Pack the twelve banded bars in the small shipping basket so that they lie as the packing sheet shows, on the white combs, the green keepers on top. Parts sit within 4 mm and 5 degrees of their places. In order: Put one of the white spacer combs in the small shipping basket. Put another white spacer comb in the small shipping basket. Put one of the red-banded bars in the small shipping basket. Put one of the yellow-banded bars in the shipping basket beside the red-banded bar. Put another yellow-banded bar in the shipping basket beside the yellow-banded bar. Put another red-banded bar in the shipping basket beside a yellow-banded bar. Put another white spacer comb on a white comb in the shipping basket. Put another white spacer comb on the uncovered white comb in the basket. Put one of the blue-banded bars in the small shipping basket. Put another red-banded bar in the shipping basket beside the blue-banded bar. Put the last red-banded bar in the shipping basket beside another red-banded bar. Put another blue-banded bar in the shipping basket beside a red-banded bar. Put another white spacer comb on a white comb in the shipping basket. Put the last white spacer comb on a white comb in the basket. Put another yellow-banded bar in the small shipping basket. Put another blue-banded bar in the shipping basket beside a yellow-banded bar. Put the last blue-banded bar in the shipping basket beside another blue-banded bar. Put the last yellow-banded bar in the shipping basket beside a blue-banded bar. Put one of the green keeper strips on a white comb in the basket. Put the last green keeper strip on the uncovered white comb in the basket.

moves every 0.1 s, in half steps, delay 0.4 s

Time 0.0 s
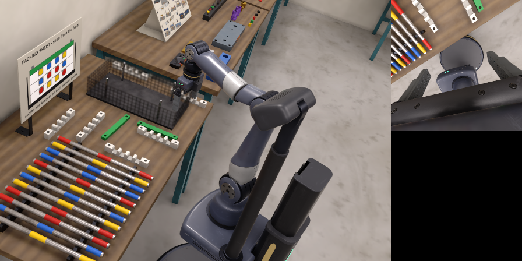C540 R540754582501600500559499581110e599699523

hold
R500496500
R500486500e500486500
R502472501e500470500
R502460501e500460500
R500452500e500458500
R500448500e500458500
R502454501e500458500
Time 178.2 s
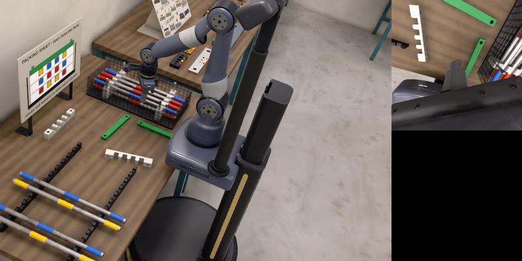C540 R501783615500600499470501595000e556665596

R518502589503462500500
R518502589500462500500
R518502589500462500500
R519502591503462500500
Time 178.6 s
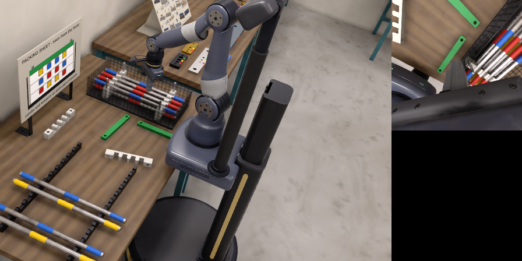C540 R505782634500600499444500583000e555665600

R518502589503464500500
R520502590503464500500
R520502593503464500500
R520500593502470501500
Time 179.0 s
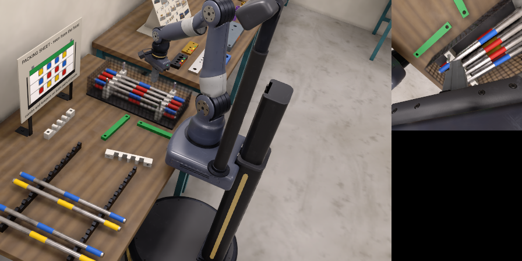C540 R509782653500600499423501564000e552666608

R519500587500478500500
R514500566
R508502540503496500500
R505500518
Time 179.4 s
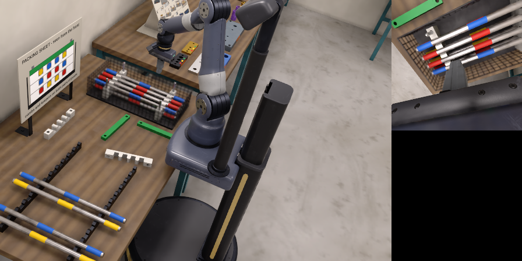C540 R513782672500600500409500541000e550669618

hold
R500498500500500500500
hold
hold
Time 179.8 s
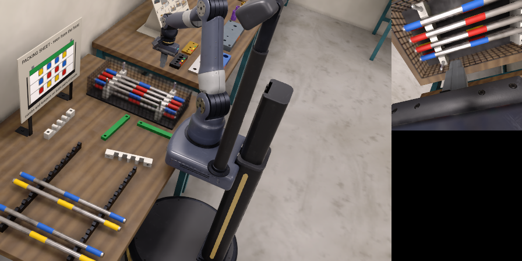C540 R515783685500600500406500534000e548673626

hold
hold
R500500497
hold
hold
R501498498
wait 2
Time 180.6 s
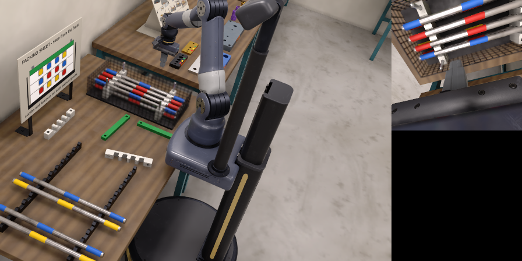C540 R515782685500600500406500534000e548673627

R493504483500500500524
R483508461
R470512432
R460518411
R455520400
R455520400
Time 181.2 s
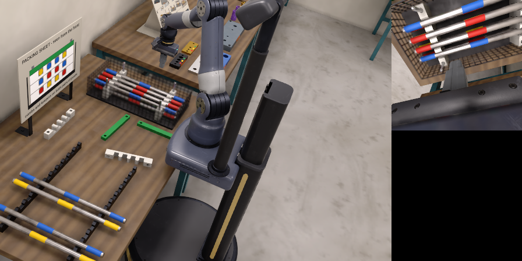C540 R514783682500600500406500534002e548673626

R455522400
R455522400
R454520399
R454520399
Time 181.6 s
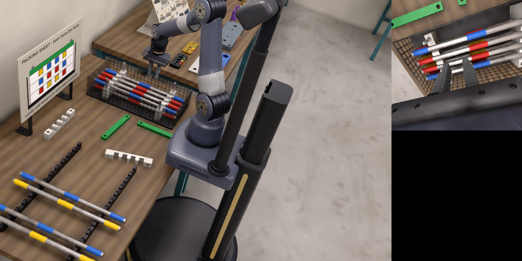C540 R505787663500600500406500534024e546670619

R455522400
R455522400
R454522399
R452522398
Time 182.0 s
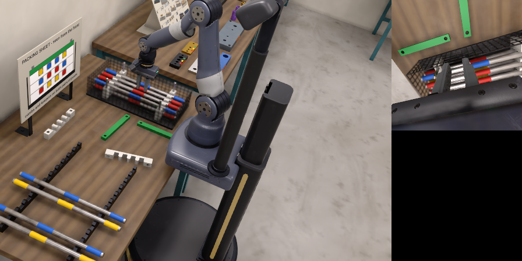C540 R495792641500600501406500534024e542670611

R455520400
R454520399497500500500
R457520404494494501500
R460520411490488503500
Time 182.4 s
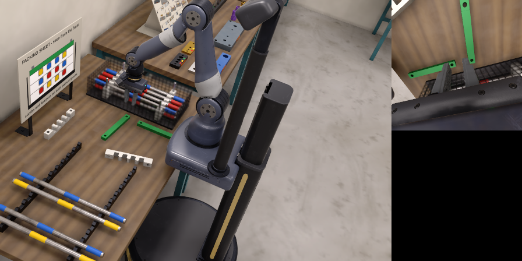C540 R487796622500600501406500534024e535671604

R467514428488478504500
R474510443482470505500
R479508453480468503500
R481508457480466503500
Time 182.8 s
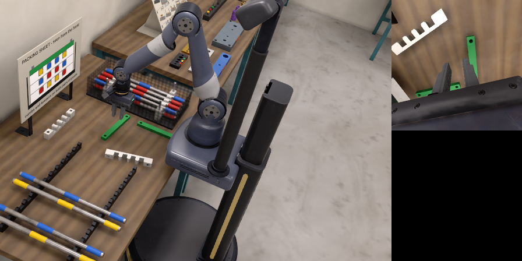C540 R476801599500600499405500531024e526674596

R484506457480466503500
R485506455480466501500
R485506455481466499500
R484508457481466499500
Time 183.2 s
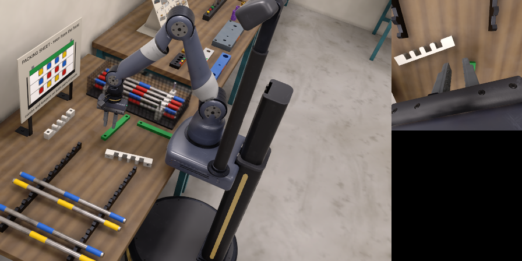C540 R470804586499599487401501510024e521677593

R486506458482468497500
R488506458482468495500
R488506458482466495500
R487506459482466495500
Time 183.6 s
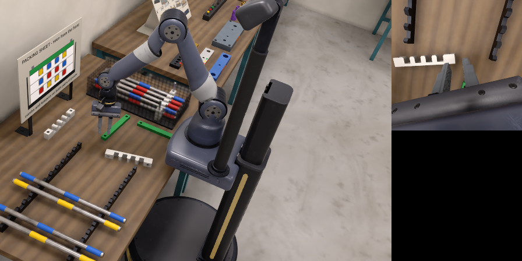C540 R467805576505596474401500484024e515681592

R490506459483466493500
R490506459484468491500
R489506460484468491500
R490506461485468490500
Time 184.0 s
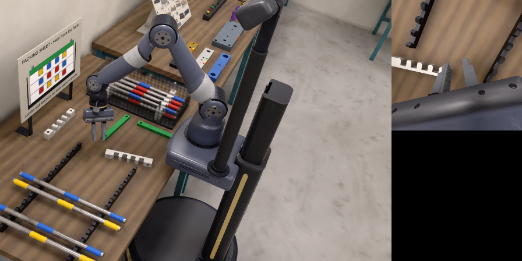C540 R464807567516592464408500460024e508686590

R490504461486466488500
R490504461486466488500
R490506461488468486500
R492506463488468486500
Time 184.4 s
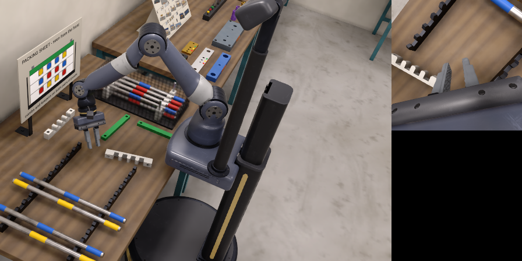C540 R461808558532586459421500438024e500695587

R488506458488468486500
R486506454490470486500
R487506459494480491500
R491504471498492496500
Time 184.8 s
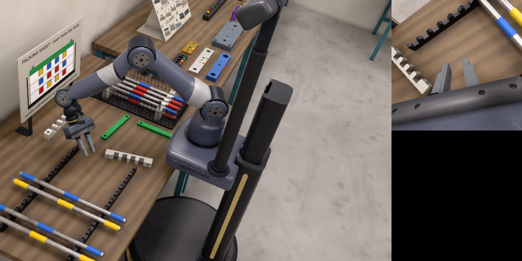C540 R458810550548579462437501422024e492706582

R495500487498498499500
R501500496
hold
hold
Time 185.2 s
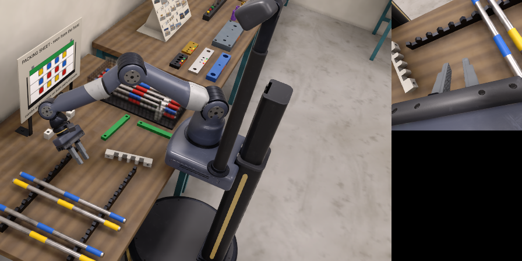C540 R455811540563571469455500411024e485720574

hold
hold
R503498502
hold
hold
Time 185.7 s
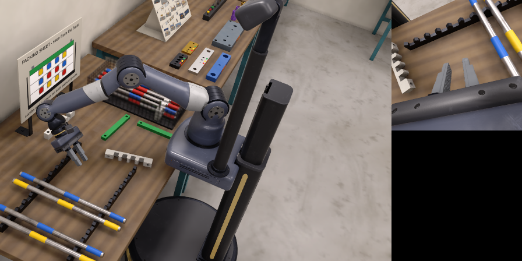C540 R454812539564570469456500410024e485723573

hold
B498498500
B494492500
R503496502 B487483500
B481474500
R505496503 B475466499
B470459499
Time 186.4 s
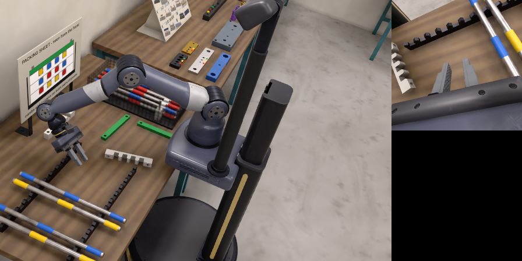C540 R455812539564570469455500410024e485722573

B465454499
B462451499
B461448499
B461447499
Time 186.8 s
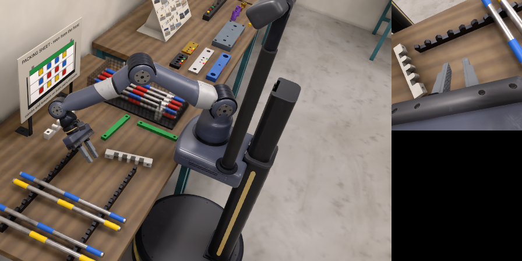C540 R465811547564571469455500410024e496722581

B461447499
B462450499
B466455500
B471461500
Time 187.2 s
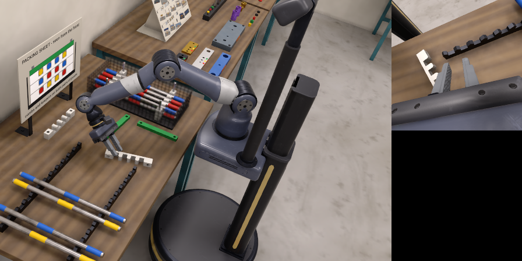C540 R488811561563571468455500411024e518722595

B475467499
B481474499
B488483500
B494493500
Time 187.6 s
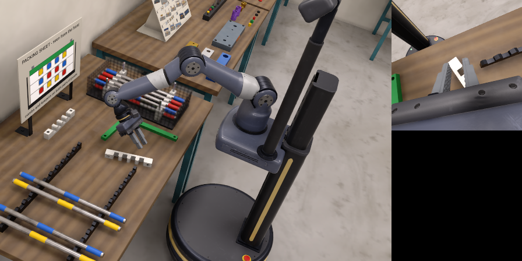C540 R510811576563571468455500411024e541722610

hold
hold
hold
hold
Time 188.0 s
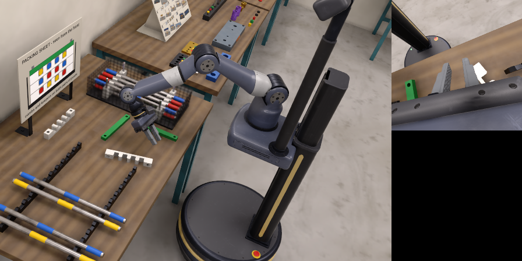C540 R522811584563571468455500411024e553722618

hold
hold
R504512498
R505528493
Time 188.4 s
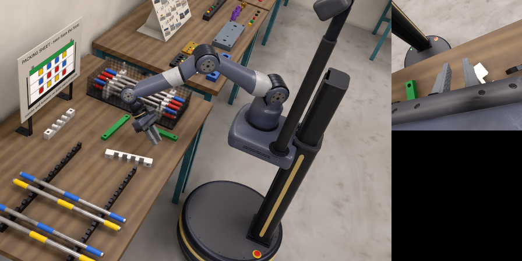C540 R523811584563571468455500411024e554722618

R510544490
R516554487
R525552486
R529544486
R529534486
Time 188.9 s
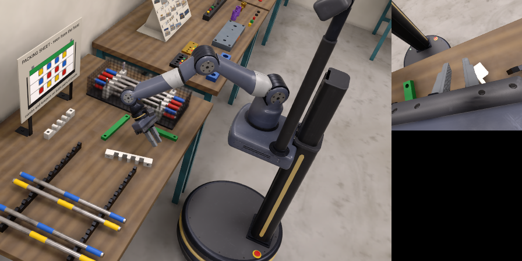C540 R523814584563571468455500411024e553724618

R525528488
R524524490
R521520491
R520516492
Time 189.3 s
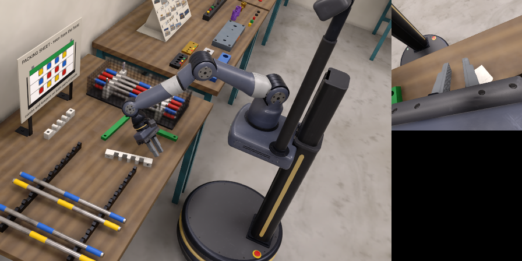C540 R527826580563570468455500411024e552729615

R516514494
R510506497
hold
R502498501
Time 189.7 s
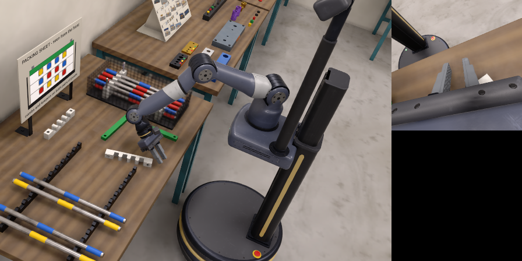C540 R532831578563570468455500411024e552730613

hold
R502498501500498500476
hold
hold
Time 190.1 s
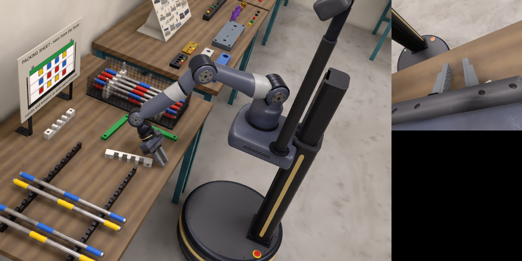C540 R534833577563570468455500411024e552731612

hold
R502496501
R502480501
R502460501
R502436501
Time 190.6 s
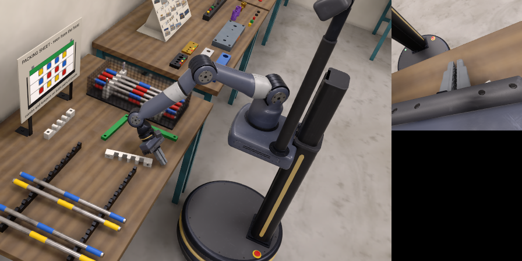C540 R534833577564570469456500410000e552731612

R502424501
R502436501
R503458502500500500500
R504480501
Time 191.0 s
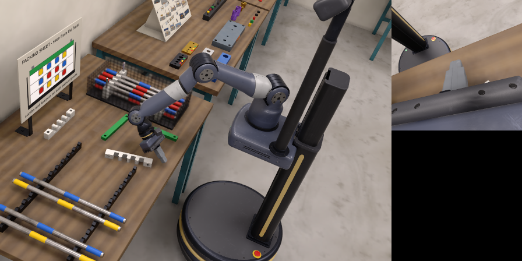C540 R534829577564570469456500410000e553728612

hold
R502498501
hold
R502498501
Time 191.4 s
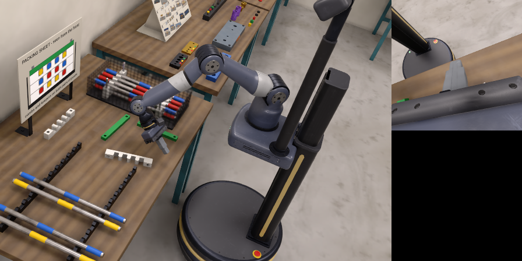C540 R534817577563571469456500410000e556718613

hold
R507498507500500500524
R517498524500502503500
R524498536504506508500
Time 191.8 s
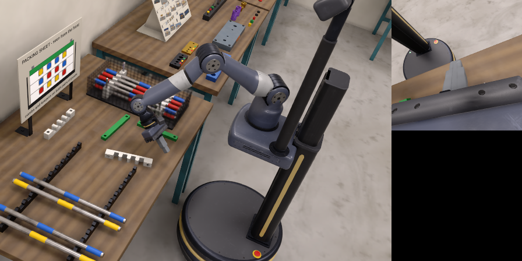C540 R534816577563571469456500410000e557718613

R526496543508514516500
R523498543514520522500
R518500540516522526500
R514500532517520524500
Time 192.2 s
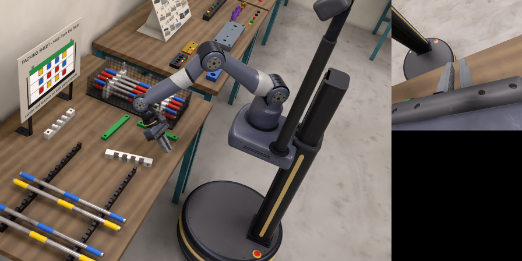C540 R536816580562572468454500411017e557716614

R515498530518522523500
R514500532518522523500
R514500532520522524500
R514498532521522522500
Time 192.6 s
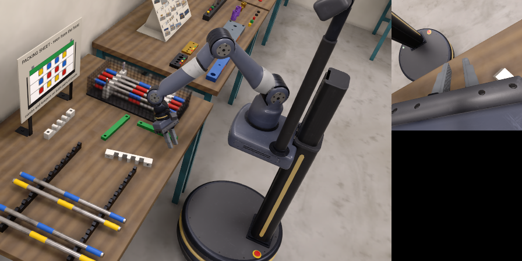C540 R540816589545584468442500419024e564703619

R515498535522522521500
R515498535523522519500
R515498535525522517500
R515498535523522516500
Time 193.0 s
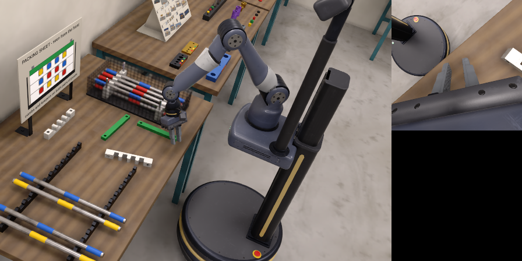C540 R543816595525594475429500429024e572692621

R516498536523522516500
R516496536526522516500
R519496535527522514500
R519496535528522512500
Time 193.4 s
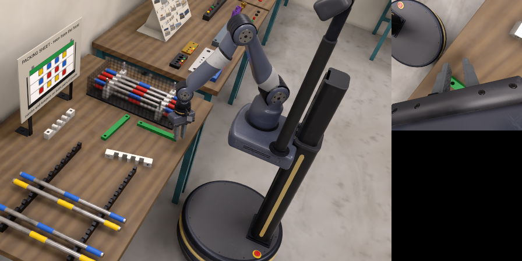C540 R546816603508599489418500442024e580685620

R518496537528522512500
R520496538529524511500
R520496538528524510500
R520496538529524508500
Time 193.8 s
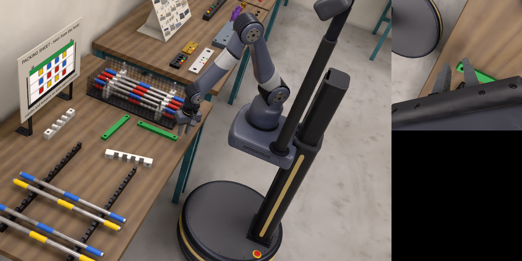C540 R550816610496600507410500456024e585682618

R520494538529524508500
R522494538530522506500
R522494538529522504500
R524494536529522504500
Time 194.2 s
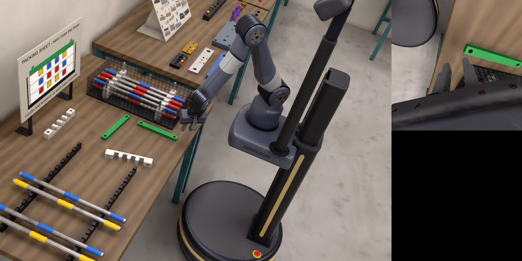C540 R553815618492595529404500472024e587681615

R524492536529522504500
R527492538530522502500
R531492543530522499500
R531494543523518499500
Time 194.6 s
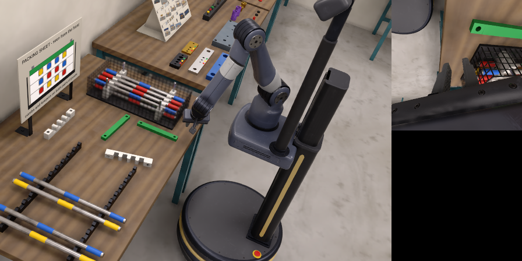C540 R557814626495586550401500489024e586684610

R524496536513510499500
R517496524506504499500
hold
hold
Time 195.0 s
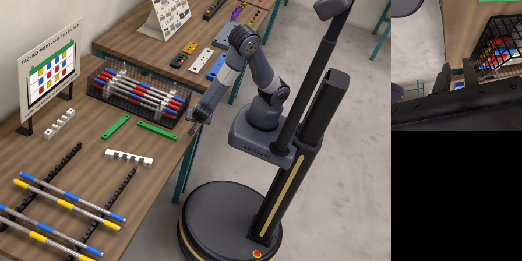C540 R563812634503573568400500505024e582688606

R502500501
hold
hold
hold
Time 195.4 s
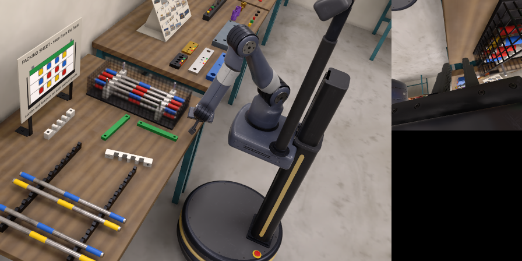C540 R566812638506571571400500508024e581689607

R500500503
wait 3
B501502500
B504508500
B508516500
B512524500
B516532500
B520539499
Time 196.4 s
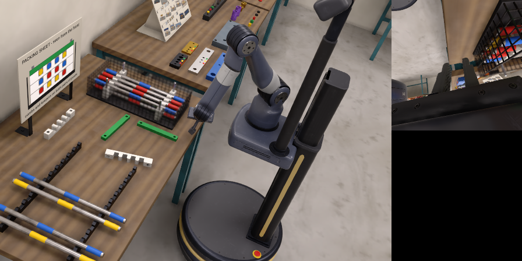C540 R566812638506571571400500508024e581689607

B523545499
B525551500
B527555500
R500500500 B530558499
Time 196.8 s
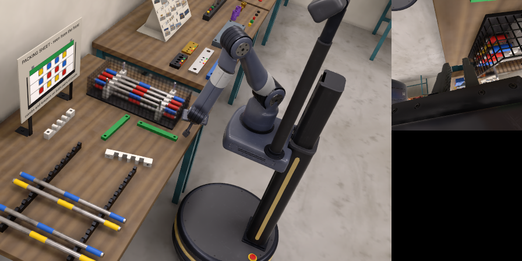C540 R558812631506571570400500508024e572689599

B531561499
B531563499
B531562500
B530560500
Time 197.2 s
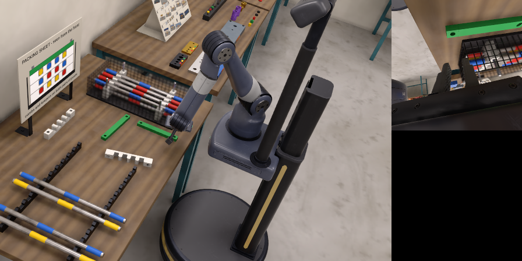C540 R540812614506571571400500508024e555689583

B530558499
B527553499
B525549500
B522544500
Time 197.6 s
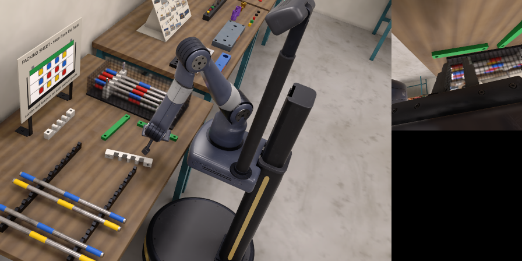C540 R518812594506571571400500509024e533689563

B518536499
B515529499
B511521500
B506513500
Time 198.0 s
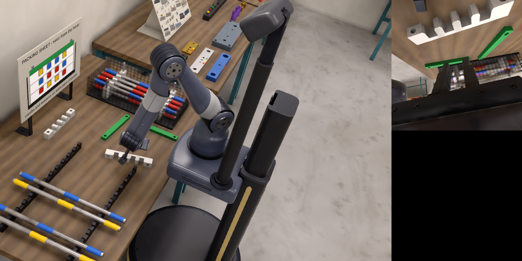C540 R498812577506571571400500509024e513689545

hold
hold
hold
hold
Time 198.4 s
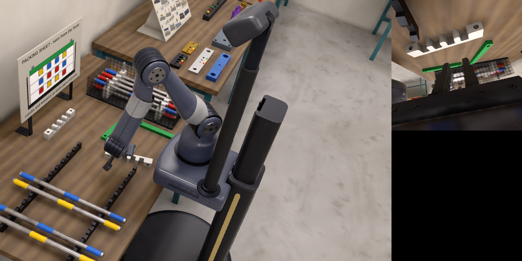C540 R487812567506571571400500509024e502689535

R500502500
R500514500
R498528499
R496544502
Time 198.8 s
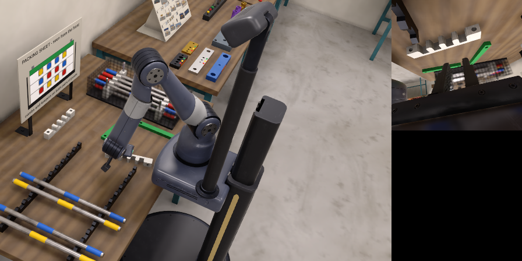C540 R486812566506571570400500509024e501689535

R496554509
R501554520
R502546528500498500500
R504536530
